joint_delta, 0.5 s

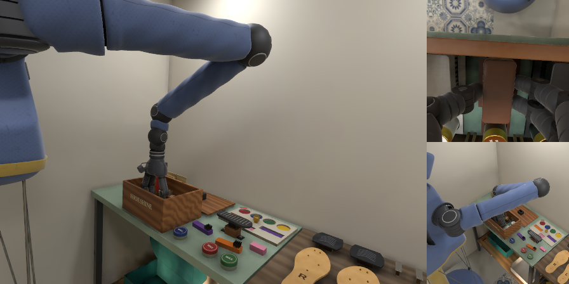R joints 100 27 -126 125 -59 -10 98, 557 -102 64, 0 0 -100, 10 100 0, 35, tips 0 -29 176, 15 29 178, -15 28 178. Torso joints 776. Base. Camera -37 -796 421, 81 58 -11, 58 -81 7

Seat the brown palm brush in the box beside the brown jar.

R492503499496506495492485t500510497i500492498m500492498 B500500500
